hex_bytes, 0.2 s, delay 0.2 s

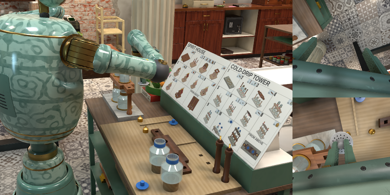R -2 530 1555, 16 99 6, 34 0 -94, 14. L -473 456 1813, 0 100 0, -96 0 30, 110. Base. Camera 1520, 1 37 93, 100 -2 0

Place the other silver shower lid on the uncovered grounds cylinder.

77C5FF70F800800800F1E800800800800800800000800800800
